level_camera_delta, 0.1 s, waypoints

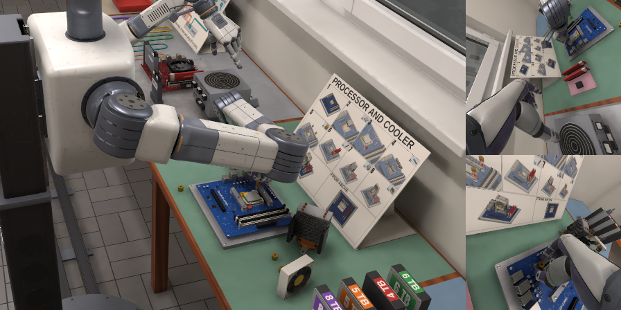R 153 958 1301, 0 100 1, 85 0 -53, 12, tips 15 27 124, 15 66 126, 6 43 69, -10 41 62, -21 38 57. L 47 766 1637, 25 94 23, -68 0 73, 65, tips 15 7 124, 15 -101 125, 6 -44 74, -10 -40 66, -21 -39 60. Camera 1008, 5 56 83, 100 -8 0

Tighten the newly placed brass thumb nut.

R500499499500437500499t500500500i500499500m501499503r500500502l500500503 L500500499500500500499t500500500m500500499r500500500l500500500
